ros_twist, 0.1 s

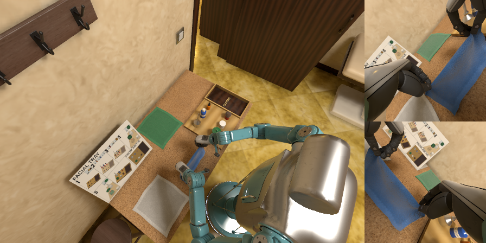R 464 -77 133, -1 0 -100, 98 18 -1, 0, tips 17 43 123, 21 57 125, 5 52 123. L 469 117 132, -1 1 -100, -97 23 1, 0, tips 16 -45 122, 21 -56 125, 4 -52 123. Base. Camera 345 328 1223, 25 -39 -89, -83 -56 1

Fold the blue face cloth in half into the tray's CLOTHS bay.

right_twist: {linear: {x: -0.004, y: -0.001, z: 0.056}, angular: {x: 0.00, y: -0.01, z: 0.06}}
right_gripper: {position: 0.000}
right_thumb: {thumb_x: 0.000, thumb_y: 0.000, thumb_z: 0.000}
right_index: {index_x: 0.000, index_y: 0.000, index_z: 0.000}
right_middle: {middle_x: 0.000, middle_y: 0.000, middle_z: 0.000}
left_twist: {linear: {x: -0.014, y: -0.001, z: 0.055}, angular: {x: 0.00, y: 0.00, z: 0.00}}
left_gripper: {position: 0.000}
left_thumb: {thumb_x: 0.000, thumb_y: 0.000, thumb_z: 0.000}
left_index: {index_x: 0.000, index_y: 0.000, index_z: 0.000}
left_middle: {middle_x: 0.000, middle_y: 0.000, middle_z: 0.000}
cmd_vel: {linear: {x: 0.000, y: 0.000}, angular: {z: 0.00}}
